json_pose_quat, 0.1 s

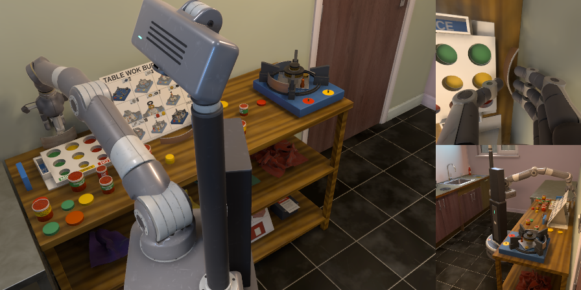R 522 -678 98, 12 -21 -97, 47 -85 25, 20, tips 0 -23 176, 30 20 178, 0 20 178, -30 20 178. Base. Camera -48 732 1010, -4 -80 -60, -100 8 -4
{"arm": {"position": [0.522, -0.678, 0.098], "rotation": [0.120, 0.960, 0.249, 0.034], "gripper": 0.020, "thumb": [0.000, -0.023, 0.176], "index": [0.030, 0.020, 0.178], "middle": [0.000, 0.020, 0.178], "ring": [-0.030, 0.020, 0.178]}, "base": [0.000, 0.000, 0.000]}

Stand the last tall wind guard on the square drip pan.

{"arm": {"position": [0.522, -0.681, 0.094], "rotation": [0.125, 0.959, 0.253, 0.034], "middle": [0.000, 0.021, 0.178]}}
